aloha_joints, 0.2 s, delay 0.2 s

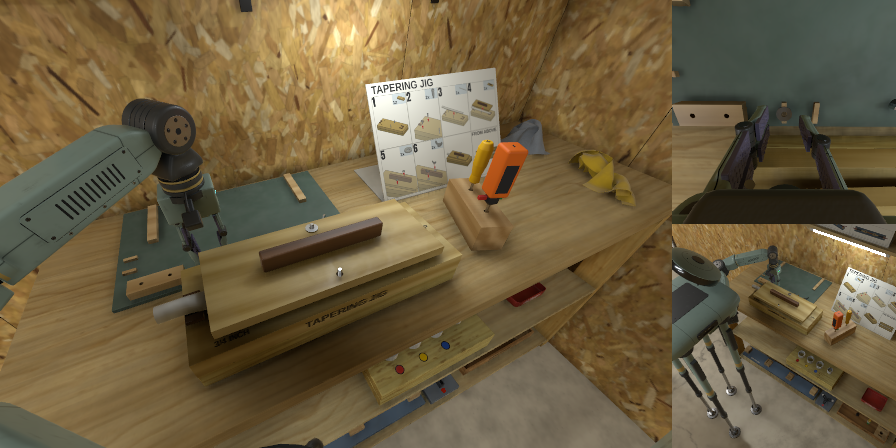R joints -56 101 76 104 76 101 129, 702 22 63, 0 0 -100, 1 -100 0, 39. Torso joints 618. Base. Camera 233 -35 476, 68 -32 -66, -42 -91 0
[-0.976, 1.765, 1.327, 1.811, 1.321, 1.754, 2.250, 0.33, 0.618, 0.000, 0.000, 0.000]

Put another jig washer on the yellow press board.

[-0.979, 1.744, 1.350, 1.828, 1.345, 1.735, 2.254, 0.33, 0.618, 0.000, 0.000, 0.000]
